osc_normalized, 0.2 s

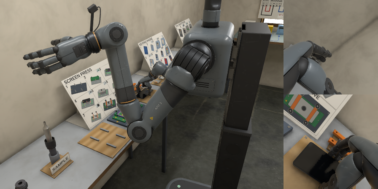R 465 -328 822, 0 0 -100, 99 -15 0, 66, tips 17 7 124, 27 89 125, 6 89 124, -13 40 64. L 484 431 1347, 98 6 -17, 9 -98 16, 96, tips 17 13 122, 29 -106 123, 6 -107 125, -18 -107 121. Base. Camera -34 920 1545, 34 -81 -48, -93 -37 -3

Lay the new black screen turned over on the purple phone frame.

[-0.038, 0.007, 0.085, 0.000, 0.000, 0.000, -0.05, 0.000, 0.000, 0.000, 0.000, -0.007, 0.000, 0.000, -0.013, -0.003, 0.000, 0.000, -0.016, 0.000, 0.000, 0.000, 0.000, 0.000, 0.000, -1.00, 0.000, 0.000, 0.000, 0.000, 0.000, 0.000, 0.000, 0.000, 0.000, 0.000, 0.000, 0.000, 0.000, 0.000, 0.000]
